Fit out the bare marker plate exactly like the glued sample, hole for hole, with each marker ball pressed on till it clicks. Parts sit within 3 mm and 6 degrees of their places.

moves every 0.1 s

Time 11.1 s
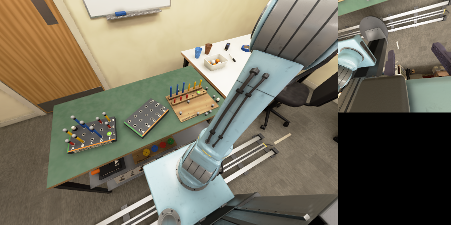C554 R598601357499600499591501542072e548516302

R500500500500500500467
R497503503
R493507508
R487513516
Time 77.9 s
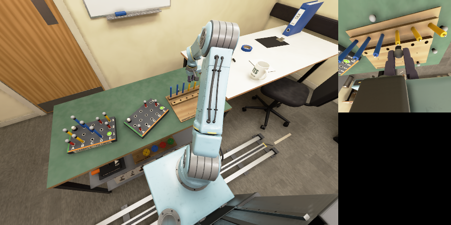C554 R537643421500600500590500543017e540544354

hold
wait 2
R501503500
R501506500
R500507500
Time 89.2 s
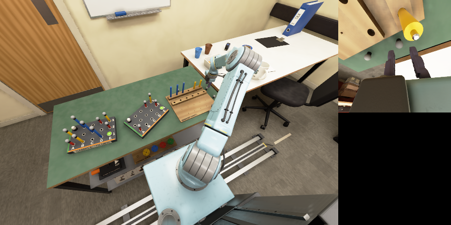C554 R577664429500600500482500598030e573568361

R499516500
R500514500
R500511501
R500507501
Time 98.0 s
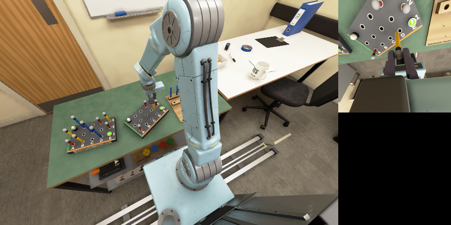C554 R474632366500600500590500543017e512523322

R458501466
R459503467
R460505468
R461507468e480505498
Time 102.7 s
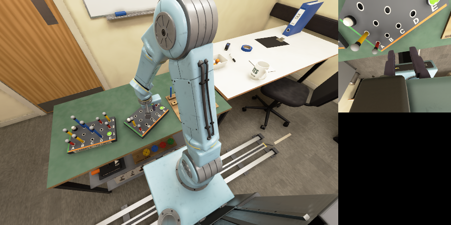C554 R475640353500600500590500543030e509523320

R549504516
R549505515
R549505515
R549505515
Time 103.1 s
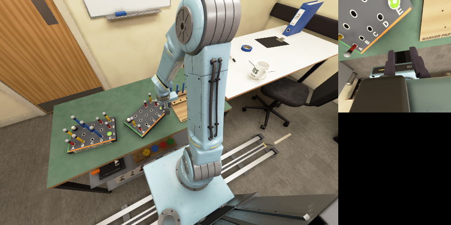C554 R497642360500600499590501543030e519522322

R548506516
R548506516
R549506516
R549506515501500499500
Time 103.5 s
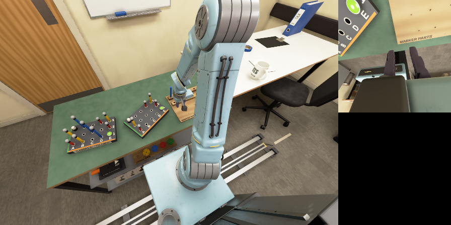C554 R518645367499600499590501543030e529523326

R549507515
R548507515
R549508516
R549508516e531510510
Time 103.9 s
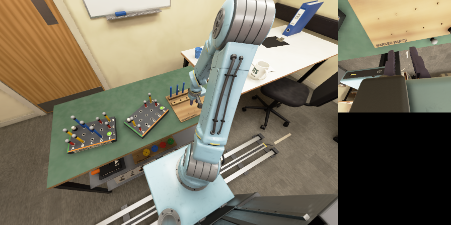C554 R539648374500600500590500543030e541526330

R548508515
R548508515
R548510515
R547512515
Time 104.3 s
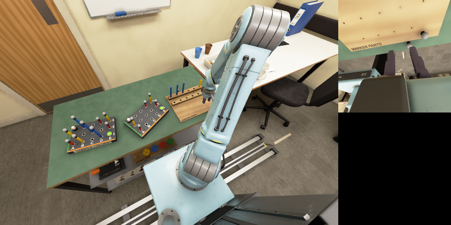C554 R561652380500600500590500543030e554532335

R545513514
R537515511
R526517508
R513514505
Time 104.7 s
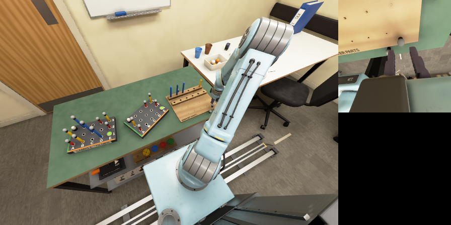C554 R575659385500600500590500543030e565539339

R504508502
R500503500
R500502500
hold
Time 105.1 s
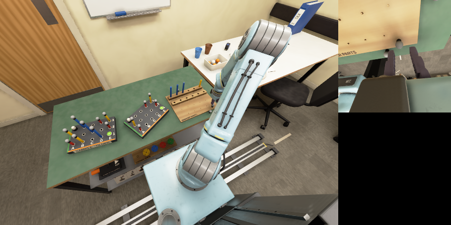C554 R575661385500600500590500543030e566541341

hold
hold
R500507500
R500513500
R500516500
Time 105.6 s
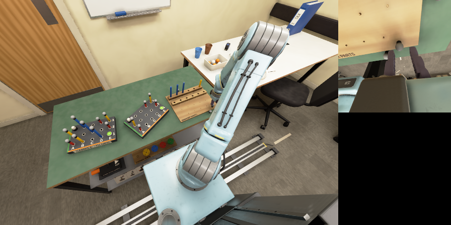C554 R575664385500600500590500543030e567542343

R500514500
R501511500
R501507500
R501504500
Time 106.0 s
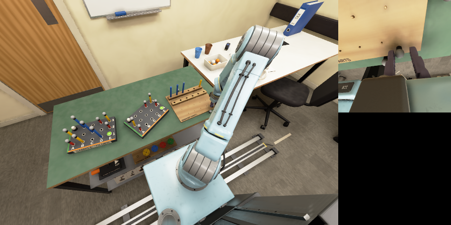C554 R576668385500600500590500543030e567546346

hold
hold
R500500500500500500470
hold
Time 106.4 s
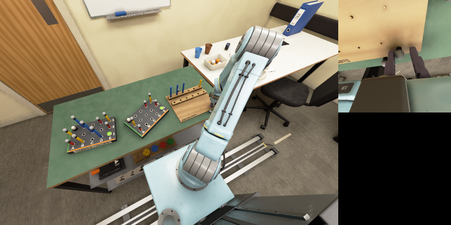C554 R576669385500600500590500543029e568546346

hold
hold
hold
hold
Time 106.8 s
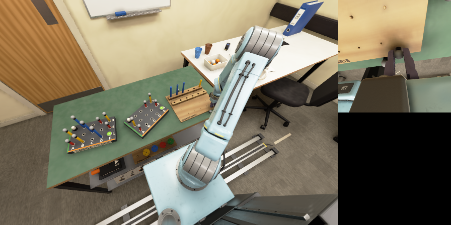C554 R576669385500600500590500543017e568546346

hold
hold
R500496500
R499490501
R497483507
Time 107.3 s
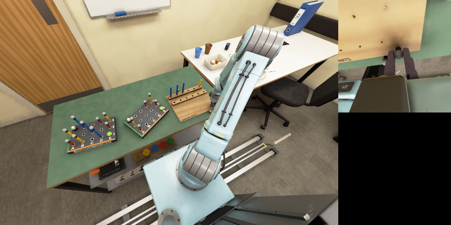C554 R575667385500600500590500543017e567545345

R495477515
R491473526
R487471536
R485472541
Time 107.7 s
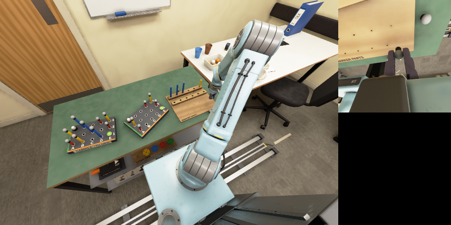C554 R572656396500600500590500543017e563542344

R484473543
R484475544
R483477545
R483480545
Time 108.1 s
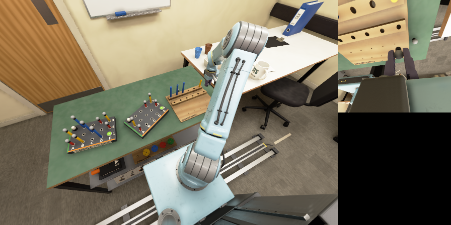C554 R565644415500600500590500543017e557545350

R484483544
R488493535
R492503524
R496507512500501500500
